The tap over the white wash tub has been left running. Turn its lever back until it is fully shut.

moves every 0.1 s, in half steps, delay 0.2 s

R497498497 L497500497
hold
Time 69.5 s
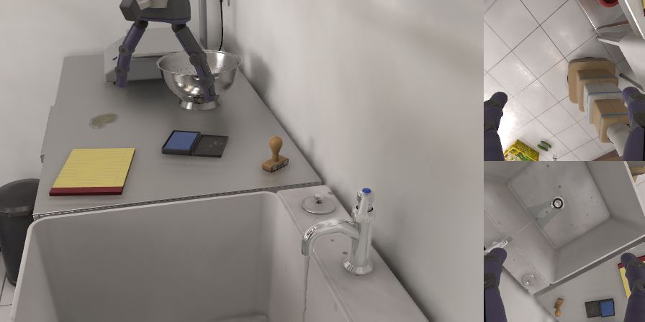C527 R468568443500600500407500538126t500426646i500574647e424503400 L311576520500600500593500462126t500575646i500426647e286513470

hold
L497498495
hold
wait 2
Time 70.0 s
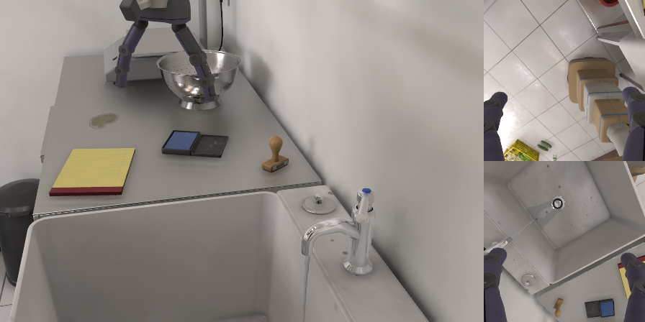C527 R468568443500600500407500538126t500426646i500574647e424503400 L311576520500600500593500462126t500575646i500426647e286513470

hold
hold
hold
hold
hold
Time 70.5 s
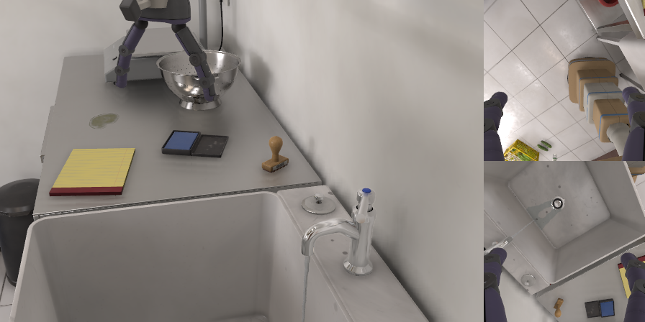C527 R468568443500600500407500538126t500426646i500574647e424503400 L311576520500600500593500462126t500575646i500426647e286513470

hold
hold
hold
hold
hold
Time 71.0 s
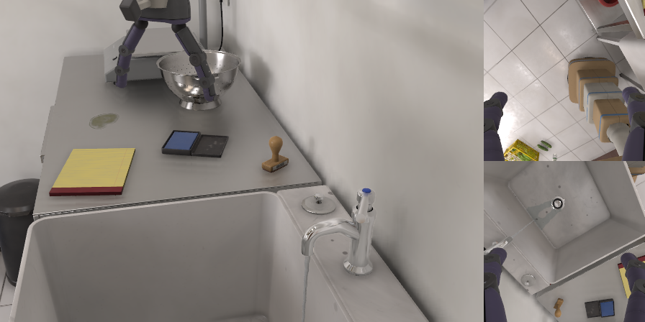C527 R468568443500600500407500538126t500426646i500574647e424503400 L311576520500600500593500462126t500575646i500426647e286513470

hold
hold
hold
hold
hold
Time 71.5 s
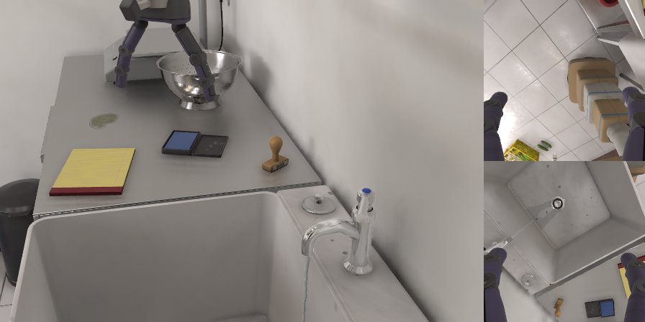C527 R468568443500600500407500538126t500426646i500574647e424503400 L311576520500600500593500462126t500575646i500426647e286513470

hold
hold
hold
hold
hold
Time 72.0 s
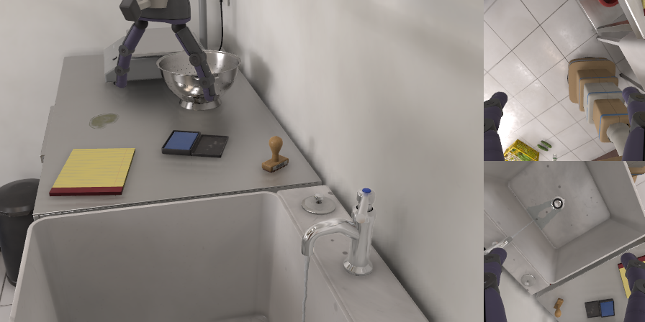C527 R468568443500600500407500538126t500426646i500574647e424503400 L311576520500600500593500462126t500575646i500426647e286513470

hold
hold
hold
hold
hold
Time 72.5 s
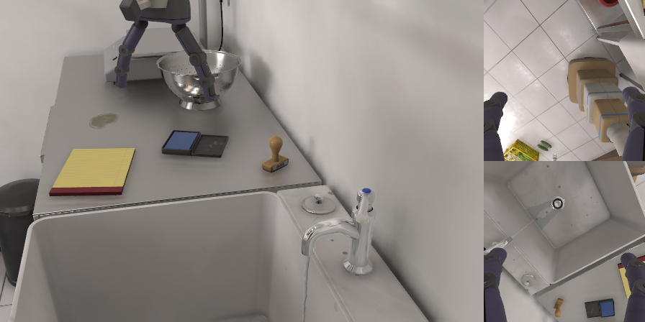C527 R468568443500600500407500538126t500426646i500574647e424503400 L311576520500600500593500462126t500575646i500426647e286513470

hold
hold
hold
hold
hold
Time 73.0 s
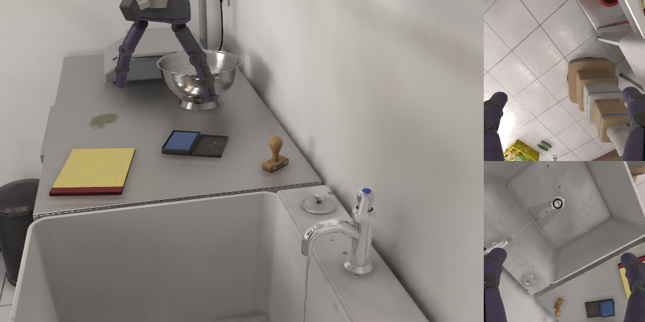C527 R468568443500600500407500538126t500426646i500574647e424503400 L311576520500600500593500462126t500575646i500426647e286513470

hold
hold
hold
hold
hold
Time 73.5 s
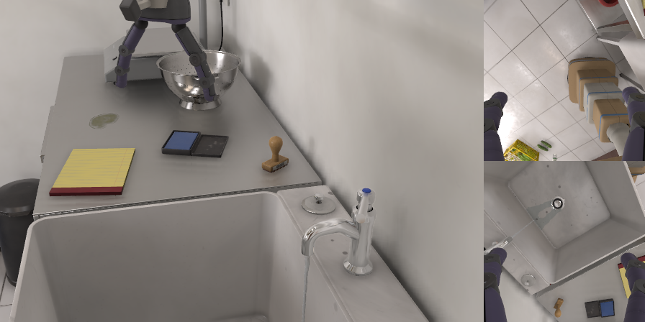C527 R468568443500600500407500538126t500426646i500574647e424503400 L311576520500600500593500462126t500575646i500426647e286513470

hold
hold
hold
hold
hold
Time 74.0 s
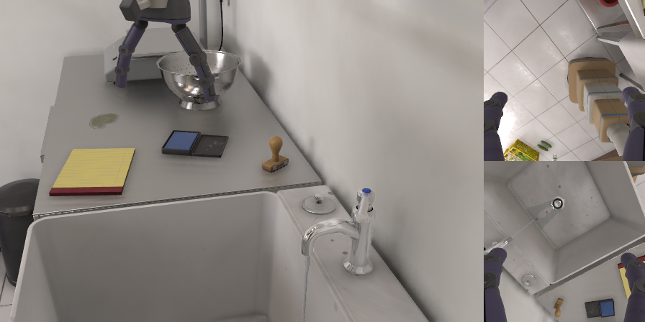C527 R468568443500600500407500538126t500426646i500574647e424503400 L311576520500600500593500462126t500575646i500426647e286513470

hold
hold
hold
hold
hold
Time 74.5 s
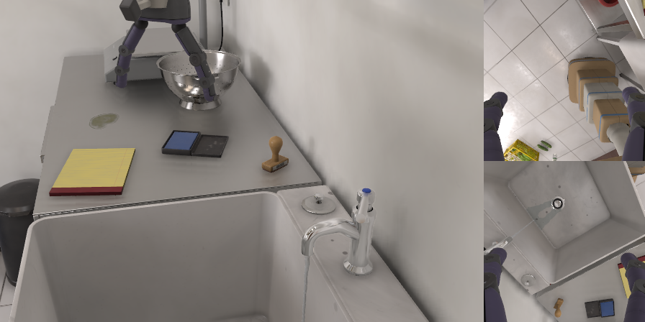C527 R468568443500600500407500538126t500426646i500574647e424503400 L311576520500600500593500462126t500575646i500426647e286513470

hold
hold
hold
hold
hold
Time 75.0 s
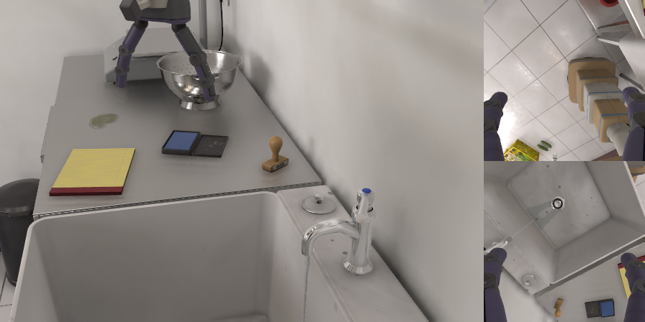C527 R468568443500600500407500538126t500426646i500574647e424503400 L311576520500600500593500462126t500575646i500426647e286513470

hold
hold
hold
hold
hold
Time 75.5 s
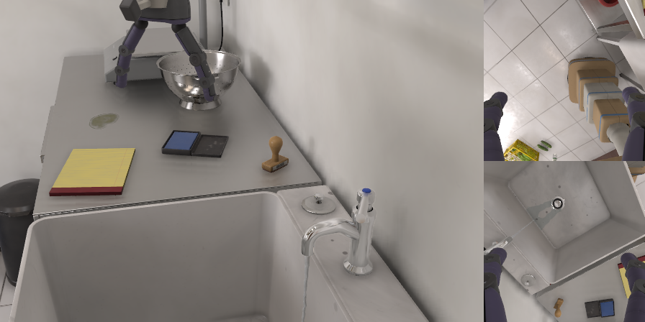C527 R468568443500600500407500538126t500426646i500574647e424503400 L311576520500600500593500462126t500575646i500426647e286513470

hold
hold
hold
hold
hold
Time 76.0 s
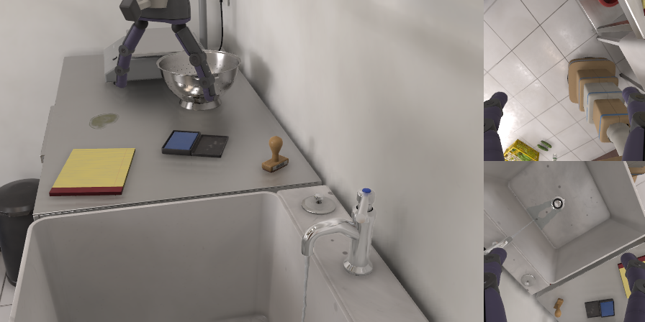C527 R468568443500600500407500538126t500426646i500574647e424503400 L311576520500600500593500462126t500575646i500426647e286513470

hold
hold
hold
hold
hold
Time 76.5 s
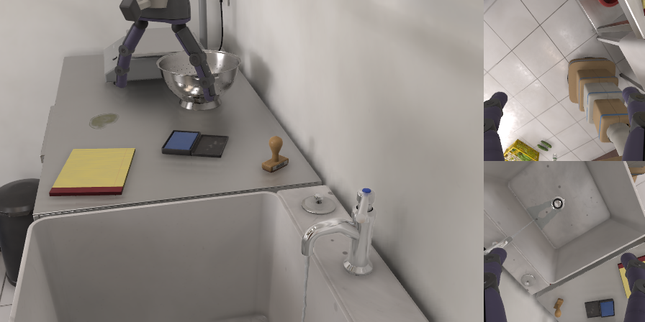C527 R468568443500600500407500538126t500426646i500574647e424503400 L311576520500600500593500462126t500575646i500426647e286513470

hold
hold
hold
hold
hold
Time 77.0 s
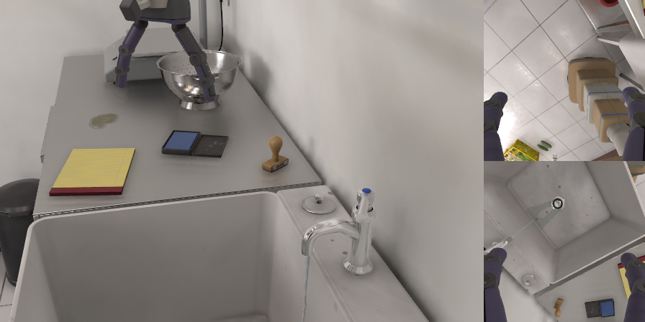C527 R468568443500600500407500538126t500426646i500574647e424503400 L311576520500600500593500462126t500575646i500426647e286513470

R514504494503502497500t500505500i500494500
R532512490507504496500t500512500i500488500
R551524487512506493500t500511500i500489500
R566530485515508492500t500510499i500490499
R581536483515510490500t500507500i500489500
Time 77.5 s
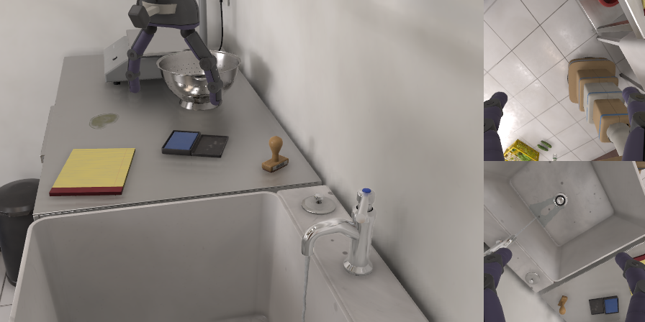C527 R472570442502600503408500539114t500434647i500565647e424504401 L311576520500600500593500462126t500575646i500426647e286513470

R590542481518512488500t500506500i500489500
R593544480520512487500t500505500i500495500
R593546480521512485500t500506500i500496500
R592548484521512485500t500507500i500496500
R591550486521512485500t500502501i500488500
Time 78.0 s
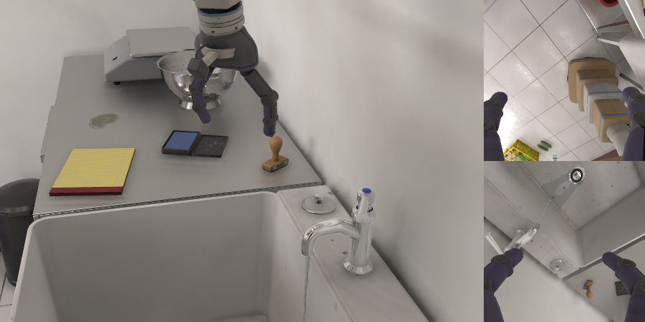C527 R499583438513597520413502549088t500446646i500551647e435510403 L312576520500600500593500462126t500575646i500426647e286513470

R591550488520512487500t500500499i500498500
R591554488520512487500t500501500
R588558491521512485500t500502500
R583562494521512485500t500502500
R570562501518510486500
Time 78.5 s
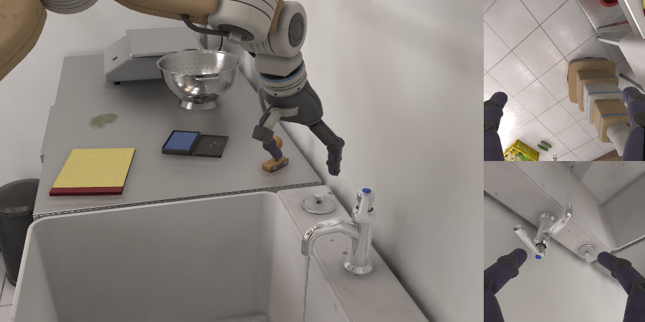C527 R524598435527590535419501558080t500450646i500547647e451522400 L312576520500600500593500462126t500575646i500426647e286513470

R556562507518510488500
R536552512513508491500
R521542514510506494500
R509534513
R501530513 L495500496
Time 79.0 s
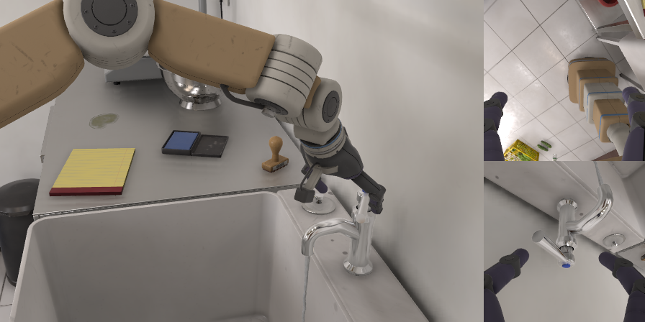C527 R538613437536583543423500564080t500451646i500548647e460534398 L312576520500600500593500462126t500575646i500426647e286513470

R486520513e497524524
R473510513501502498500
R467502516501508498500
R467496516500518500500
R461496520499526502500t500506501
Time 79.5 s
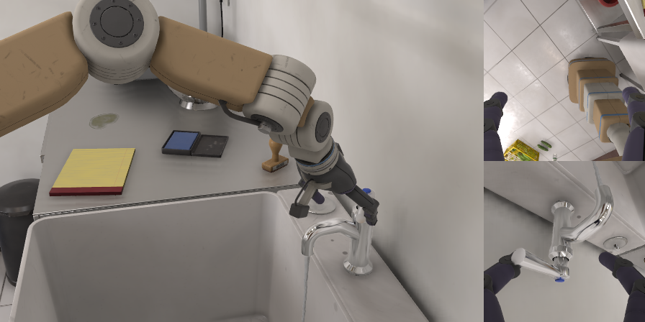C527 R536619441539581543426501567085t500446646i500548647e458538405 L312576520500600500593500462126t500575646i500426647e286513470

R458496524499532502500t500510501
R459496528500534500500t500512501
R462496531502536501500t500513501e453504551
R468496535501534502500t500514501e455516550
R471498538499534502500t500515500e458524547
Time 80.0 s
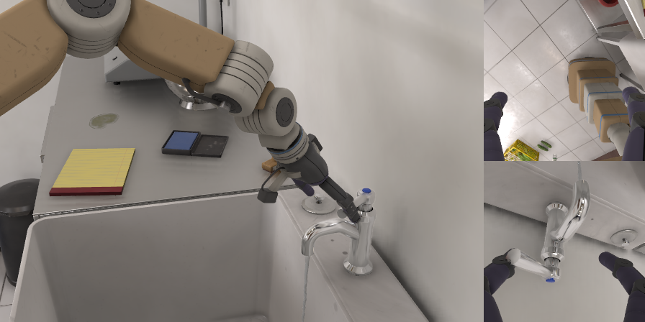C527 R531619447549581531445501584087t500444646i500548647e446535416 L311576520500600500593500462126t500575646i500426647e286513470

R472498540500534500500t500516500e465528542
R476496543502532501500t500517500e473526532
R478496542502524501500t500517500
R479496540502514501500t500518500
R480496536t500518500
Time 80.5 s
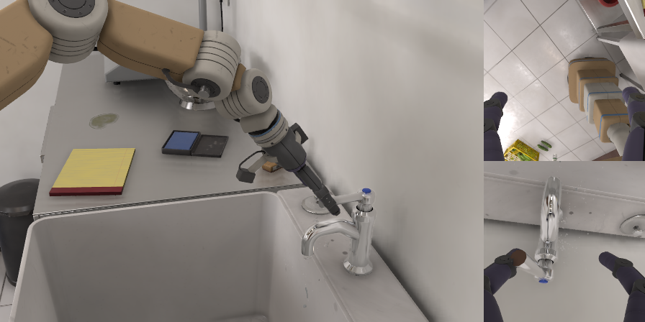C527 R528619454555582518469500595084t500447646i500548647e439539425 L311576520500600500593500462126t500575646i500426647e286513470

R481496532t500519499
R482496526t500519499
Rt500521499
Rt500522499
Rt500523499
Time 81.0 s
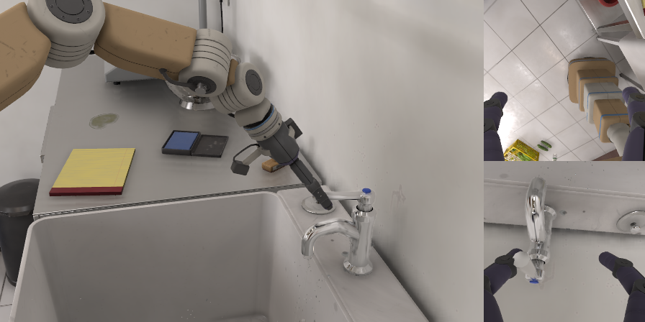C527 R527619458555582516472500596085t500447646i500548647e438541426 L312576520500600500593500462126t500575646i500426647e286513470

Rt500524499
R483496524t500525498
R482496528
R481494532t500527498
R480494534
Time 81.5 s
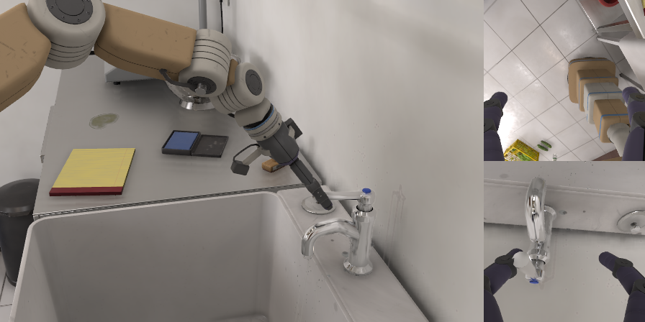C527 R527620458556582515472501596085t500446646i500548647e438541426 L312576520500600500593500462126t500575646i500426647e286514471

R496496501500500500500t500529498
R496496499t500531498
hold
hold
R489494516t500522498
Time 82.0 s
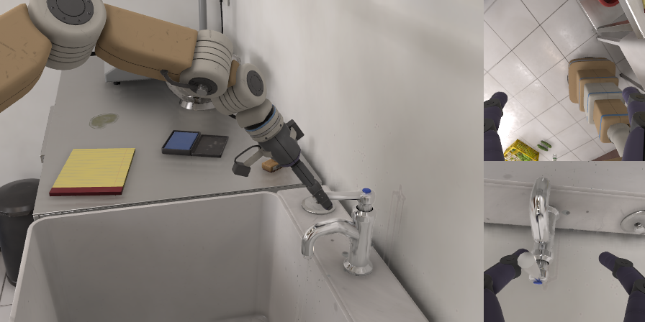C527 R527620457556582514473501596078t500453646i500548647e438541426 L311577520500600500593500463126t500575646i500426647e286514471

R489494516
R489494516t500514501i500507500
R489494509t500499505i500519500
R491490502t500490507i500525500
R492480485t500488504
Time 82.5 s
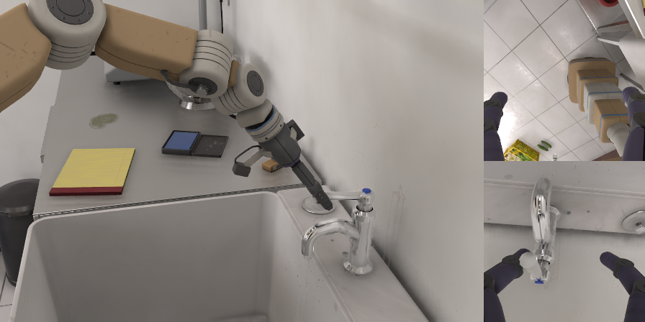C527 R527620456556582514473501596082t500453647i500551647e438541426 L312576520500600500593500462126t500575646i500426647e287514470

R491468466t500487500i500509499
R485448456t500485496
R479432457t500487495
R476424458t500491496 L493500494
R477424463
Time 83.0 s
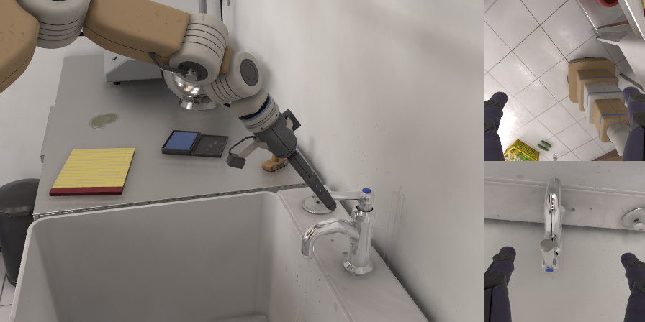C527 R525612451556582515472501596125t500432650i500574647e435534425 L312576520500600500593500462126t500575646i500426647e286513470

R479424465
R479428463
R482438468
R487452473
R493466481
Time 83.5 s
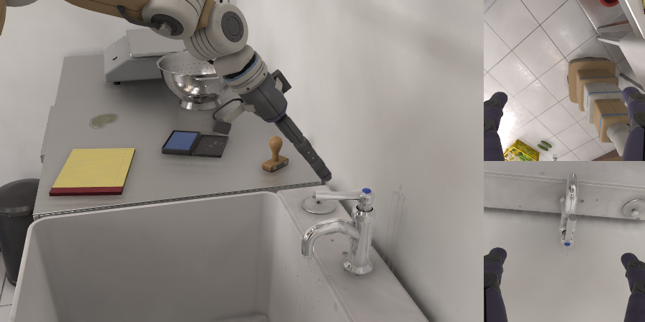C527 R520593441556582516472500596126t500425646i500574647e427520419 L311576520500600500593500462126t500575646i500426647e286513470

R495478488
R495490495
hold
hold
hold
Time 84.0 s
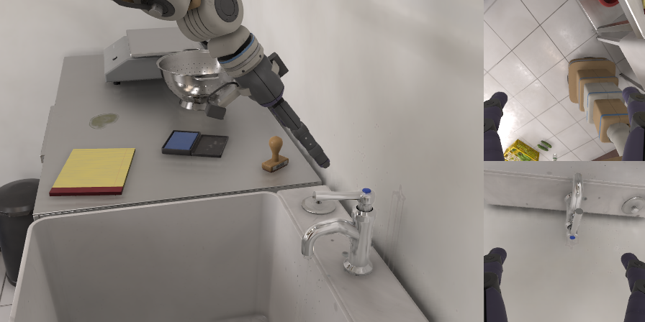C527 R518587438555582515473501596126t500425646i500574647e425516417 L311576520500600500593500462126t500575646i500426647e286513470

hold
R497494497
R495492496
hold
hold
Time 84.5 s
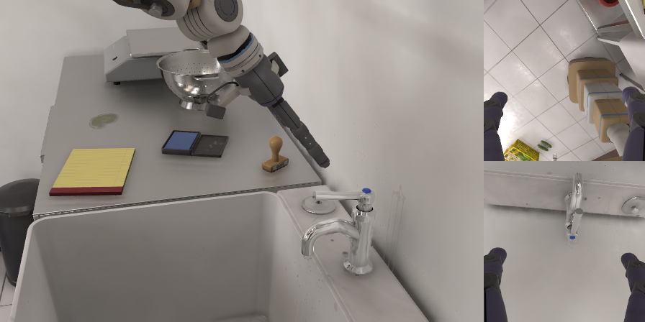C527 R518586438555582515473501596126t500425646i500574647e424515417 L311576520500600500593500462126t500575646i500426647e286513470

hold
hold
hold
hold
hold
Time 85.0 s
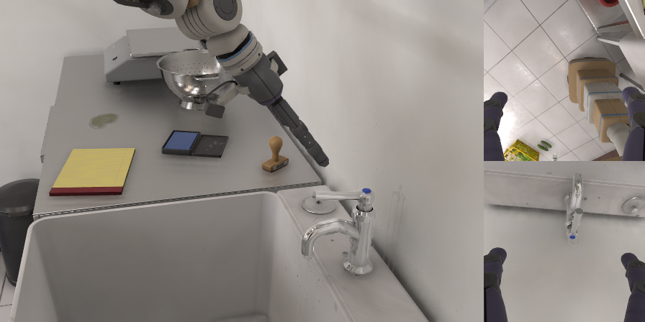C527 R518586438555582515473501596126t500425646i500574647e424515417 L311576520500600500593500462126t500575646i500426647e286513470

hold
hold
hold
hold
hold
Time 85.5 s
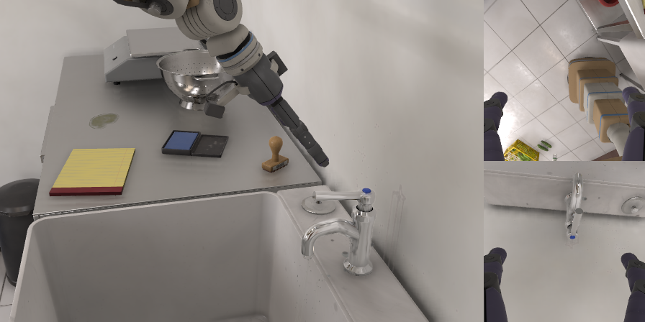C527 R518586438555582515473501596126t500425646i500574647e424515417 L311576520500600500593500462126t500575646i500426647e286513470

hold
hold
hold
hold
hold
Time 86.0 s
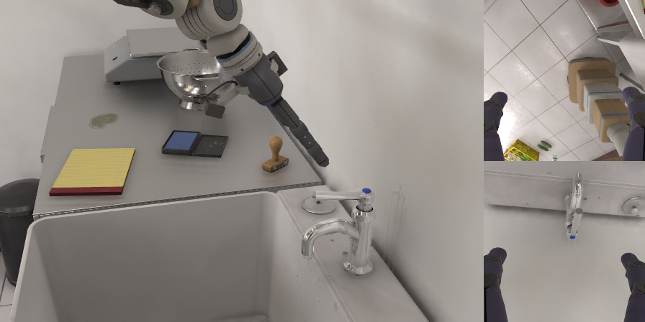C527 R518586438555582515473501596126t500425646i500574647e424515417 L311576520500600500593500462126t500575646i500426647e286513470

done
